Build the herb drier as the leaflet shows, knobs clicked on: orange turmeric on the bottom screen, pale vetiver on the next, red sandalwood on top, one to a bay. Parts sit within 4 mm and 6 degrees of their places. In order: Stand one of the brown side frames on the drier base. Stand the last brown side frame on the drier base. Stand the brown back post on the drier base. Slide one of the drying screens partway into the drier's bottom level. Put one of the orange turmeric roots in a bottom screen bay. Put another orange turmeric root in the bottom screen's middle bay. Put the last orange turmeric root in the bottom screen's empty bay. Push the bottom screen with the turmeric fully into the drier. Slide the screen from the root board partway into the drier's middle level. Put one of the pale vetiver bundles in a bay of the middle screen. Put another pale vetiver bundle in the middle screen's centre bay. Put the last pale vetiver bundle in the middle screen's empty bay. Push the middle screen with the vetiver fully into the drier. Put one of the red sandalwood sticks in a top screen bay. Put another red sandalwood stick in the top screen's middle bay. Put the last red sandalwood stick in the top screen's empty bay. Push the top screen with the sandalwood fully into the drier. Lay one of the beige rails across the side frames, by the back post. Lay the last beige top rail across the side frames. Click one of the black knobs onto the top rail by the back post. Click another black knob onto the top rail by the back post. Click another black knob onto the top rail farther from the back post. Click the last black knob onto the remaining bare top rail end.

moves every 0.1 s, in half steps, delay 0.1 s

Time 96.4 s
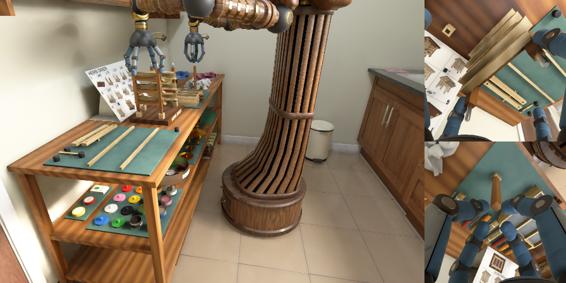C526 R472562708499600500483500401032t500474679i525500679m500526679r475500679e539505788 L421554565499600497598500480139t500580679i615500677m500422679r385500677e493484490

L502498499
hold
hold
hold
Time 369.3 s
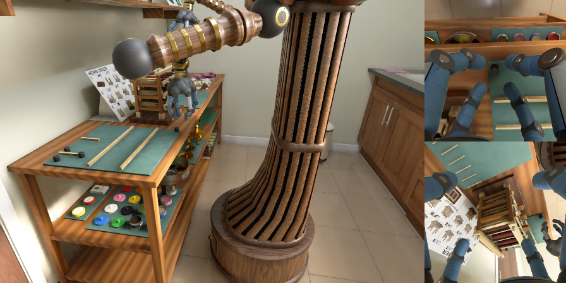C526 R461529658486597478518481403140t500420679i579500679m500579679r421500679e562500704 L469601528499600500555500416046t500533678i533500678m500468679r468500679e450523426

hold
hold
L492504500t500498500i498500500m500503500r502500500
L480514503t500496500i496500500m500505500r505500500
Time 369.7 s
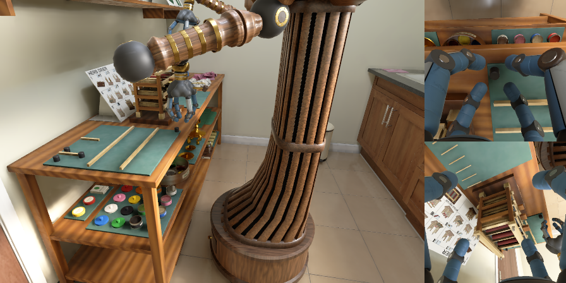C526 R461529658486597479518481403140t500420679i579500679m500579679r421500679e562500704 L469602528500600500555500416046t500533678i533500678m500468679r468500679e451524426

L466526505m500505500
L460534507t500496500i496500500m500505500r505500500
L472542506t500496500i496500500m500504500r505500500
L490544501i496500500e504518505
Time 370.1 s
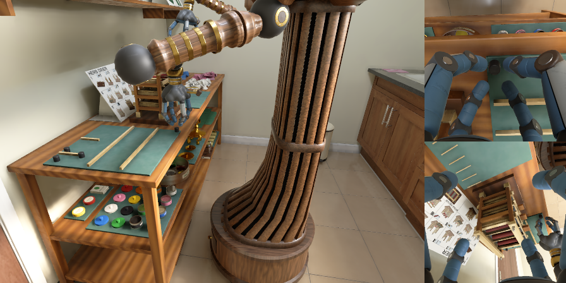C526 R461529658486597479518481403140t500420679i579500679m500579679r421500679e562500704 L461609530500600500555500416035t500528678i528500679m500473679r473500679e451526427

L499534498t500498499i496500498m500505498r505500498e503514503
L501522498t500490495i484500492m500517491r516500491e502510501
L502510499t500499500i497500499m500504499r503500499
Lt500493497i490500495m500511495r511500495
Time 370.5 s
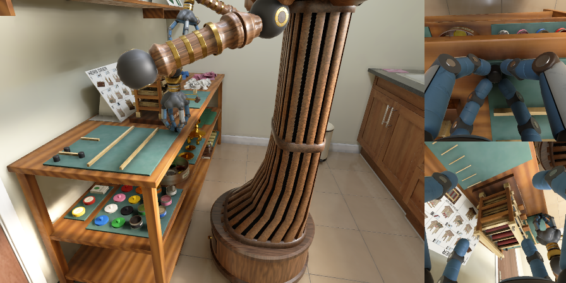C526 R461529658486597479518481403140t500420679i579500679m500579679r421500679e562500704 L460616530500600500555500416018t500521676i519500675m500483675r482500675e452530428

L501500498t500489494i483500490m500516490r517500490
Lm500517489r518500489
Lt500492496i486500493m500512493r514500493
Lt500493497i488500494m500510495r511500494
Lt500490495i484500491m500514492r516500491
Lt500489494i483500490m500515491r517500490
Lm500516490r517500489
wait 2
Li482500490
L503492497
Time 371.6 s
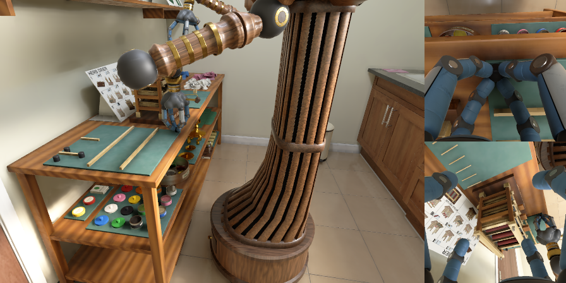C526 R461529658486597479518481403140t500420679i579500679m500579679r421500679e562500704 L460616530500600500555500416016t500520676i518500675m500485675r484500675e452530427

L503476497
L500452500
L497428505
L496410509e481452514
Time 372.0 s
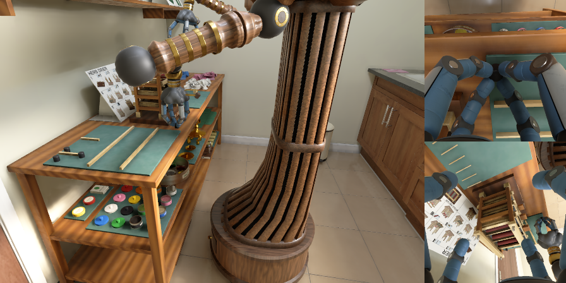C526 R461529657486597479518481403140t500420679i579500679m500579679r421500679e562500704 L460609530499600500555500416016t500520676i518500675m500485675r484500675e451528427

L495398514e478442517
L492394517e479442520
L491394519e480442524
L491394519e481440528
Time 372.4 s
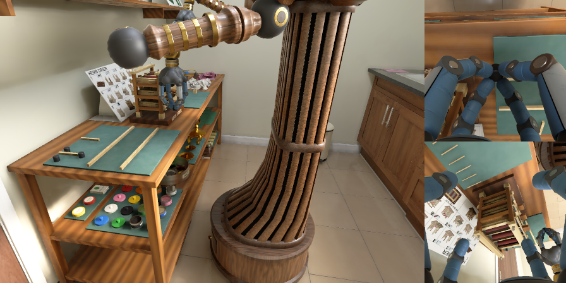C526 R461529658486597479518481403140t500420679i579500679m500579679r421500679e562500704 L459586534499600500555501416015t500520676i518500675m500485675r484500675e447516430

L491392519
L491392521
L491394521
L487396527t500489493i482501489m499515491r516500490e485440535
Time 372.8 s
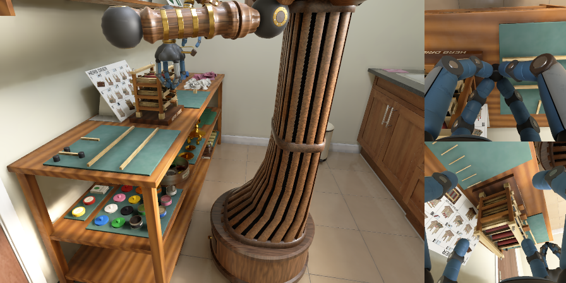C526 R461529658486597479518481403140t500420679i579500679m500579679r421500679e562500704 L456563539499600500555501417015t500520676i518500675m500485675r484500675e444503435

L482402538e486440545
L472418556e484448563
L462442573e483462575
L455466585e484476585
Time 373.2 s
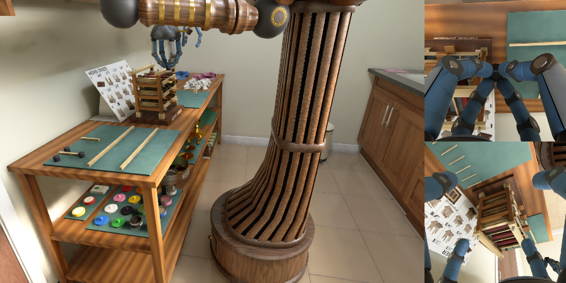C526 R461529657486597479518481403140t500420679i579500679m500579679r421500679e562500704 L451543549500600500555500416015t500520675i518500675m500485675r484500675e441490445

L453486592e486492591
L451496594e489498596
L451500594e494500597
L451502594e499496594
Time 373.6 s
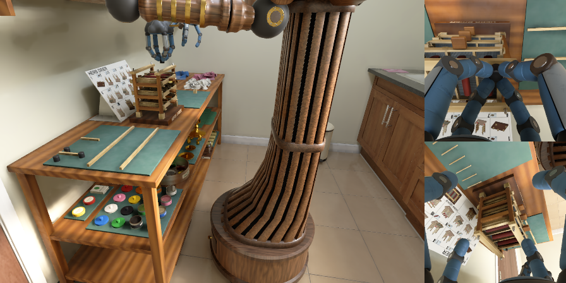C526 R461529658486597479518481403140t500420679i579500679m500579679r421500679e562500704 L440541570501600499555499416015t500520675i518500675m500485675r484500675e438487465

L451502594e503498595
L451502594e508496597
L451502594
L450500595
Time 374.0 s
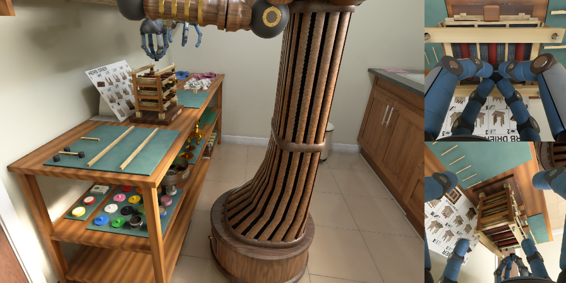C526 R461529658486597479518481403140t500420679i579500679m500579679r421500679e562500704 L429541591501600499555499416015t500520675i518500675m500485675r484500675e439486486

L450500595
L454504589e532498607
L461510583e538498599
L474516565
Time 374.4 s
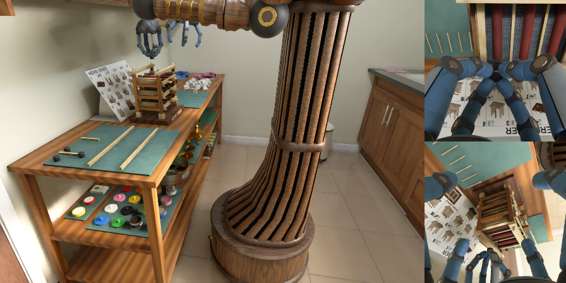C526 R461529658486597479518481403140t500420679i579500679m500579679r421500679e562500704 L419542612501600499555498416015t500520675i518500675m500485675r484500675e444485509

L491522542
L500518521
L499508504t500490494i481501488m500515491
hold
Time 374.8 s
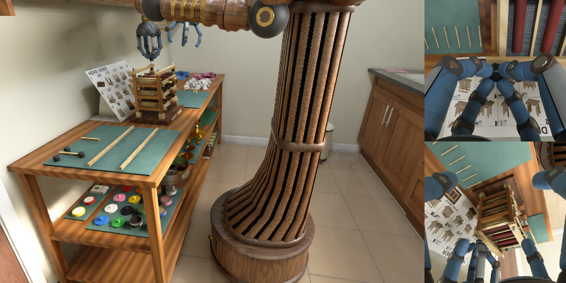C526 R461529658486597479518481403140t500420679i579500679m500579679r421500679e562500704 L416546621500600499555500416015t500520675i518500675m500485675r484500675e449487522

hold
hold
L504500499502500501500
L503498497507500504500
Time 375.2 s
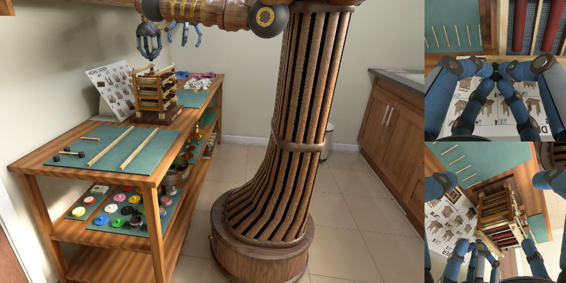C526 R461529658486597479518481403140t500420679i579500679m500579679r421500679e562500704 L416546621499600500555500416015t500520675i518500675m500485675r484500675e449487521

L503498495508500506500
L503500495508500506500
L501504496
L501506498
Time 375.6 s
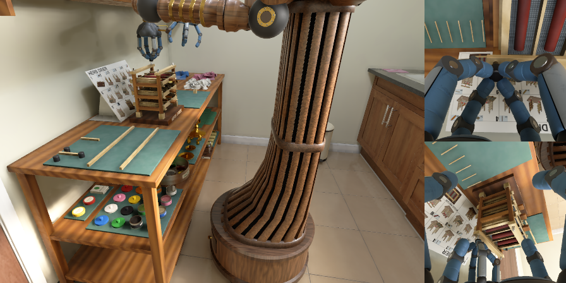C526 R461529657486597479518481403140t500420679i579500679m500579679r421500679e562500704 L416546621495600505555507417015t500520675i518500675m500485675r484500675e447487517

L501508498
L503510497
L503510497
L503508497
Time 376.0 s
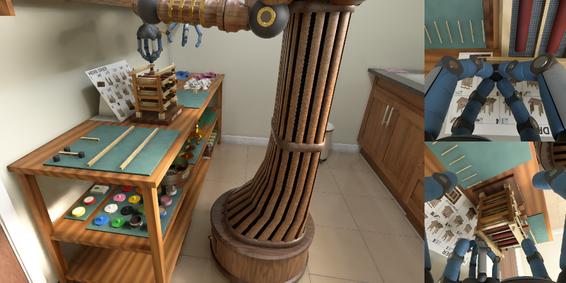C526 R461529658486597478518481403140t500420679i579500679m500579679r421500679e562500704 L416549621496600505555507417015t500520675i518500675m500485675r484500675e447489516

L503508497
L503508497
L503508497
L503512497
